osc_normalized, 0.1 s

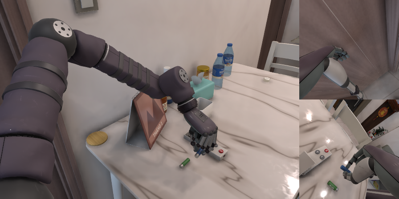R 169 -692 84, -5 14 -99, -94 -34 -1, 1, tips 15 31 140, 15 55 141, 7 38 66, -9 36 58, -23 35 52. L 488 -34 293, 0 0 -100, -100 0 0, 114, tips 15 24 137, 21 -109 141, 4 -109 141, -13 -110 136, -28 -111 118. Camera -197 -266 610, 72 -47 -51, -57 -82 -5

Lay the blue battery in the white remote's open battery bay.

[0.057, -0.033, 0.023, 0.004, -0.003, 0.159, 1.00, 0.000, 0.000, 0.000, 0.000, 0.000, 0.000, 0.000, 0.000, 0.000, 0.000, 0.000, 0.000, 0.000, 0.000, 0.000, 0.000, 0.000, 0.000, 0.000, 0.000, 0.000, -1.00, 0.000, 0.000, 0.000, 0.000, 0.000, 0.000, 0.000, 0.000, 0.000, 0.000, 0.000, 0.000, 0.000, 0.000, 0.000]
